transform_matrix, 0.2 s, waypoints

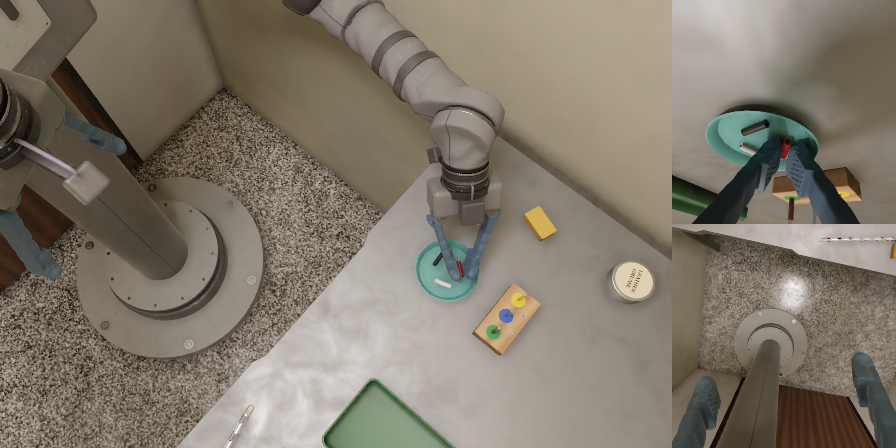R 327 -94 1173, 0 0 -100, 18 -98 0, 124. L 703 153 821, 36 -45 -82, 78 63 0, 6. Camera 666 -147 1736, -17 27 -95, 86 51 -1
right matrix: 0.984 0.178 -0.001 0.327 0.178 -0.984 0.002 -0.094 -0.001 -0.002 -1.000 1.173; gripper: 0.124
left matrix: -0.517 0.776 0.361 0.703 0.634 0.631 -0.448 0.153 -0.575 -0.002 -0.818 0.821; gripper: 0.006

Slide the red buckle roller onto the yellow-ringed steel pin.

left matrix: -0.518 0.776 0.361 0.703 0.634 0.631 -0.447 0.152 -0.574 -0.003 -0.819 0.831; gripper: 0.007
